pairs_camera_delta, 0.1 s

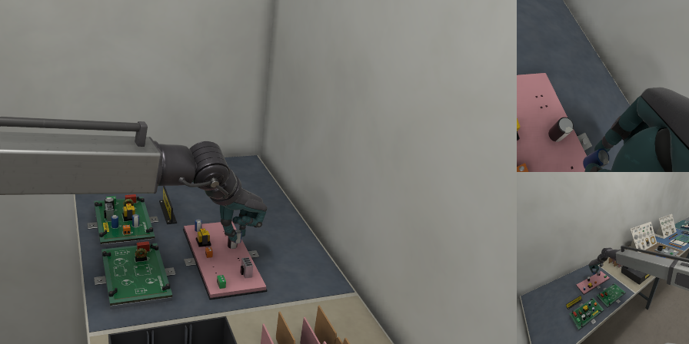R -43 130 1246, -7 89 45, 66 -29 69, 0, tips 15 37 121, 16 62 122, 7 32 72, -8 28 66, -17 31 58. Base. Camera 758, 8 -89 -45

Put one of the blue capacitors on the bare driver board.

position x=-35 y=+0 z=-22 rotation rx=+0.7 ry=-0.7 rz=-0.7 thumb thumb_x=+1 thumb_y=+13 thumb_z=-5 index index_x=+2 index_y=-14 index_z=-4 middle middle_x=+0 middle_y=+0 middle_z=-2 ring ring_x=+0 ring_y=+0 ring_z=-3 little little_x=+0 little_y=+0 little_z=-1 | base forward=+0 left=+0 turn_left=+0.0
